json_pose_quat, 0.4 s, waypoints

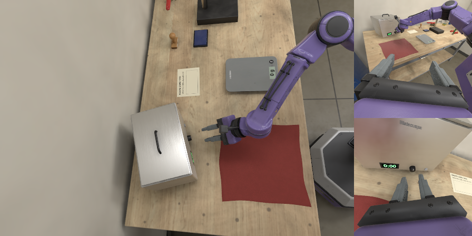R 644 -578 84, 58 -58 -57, -43 -81 39, 31. L 351 -9 251, 17 -93 -32, -98 -16 -8, 94. Camera 776 -348 937, -10 -39 -92, -74 64 -19
{"right": {"position": [0.644, -0.578, 0.084], "rotation": [0.278, 0.876, -0.129, 0.373], "gripper": 0.031}, "left": {"position": [0.351, -0.009, 0.251], "rotation": [0.353, 0.604, -0.545, 0.462], "gripper": 0.094}}

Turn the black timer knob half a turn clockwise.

{"right": {"position": [0.689, -0.623, 0.034], "rotation": [0.433, 0.846, -0.046, 0.307]}}
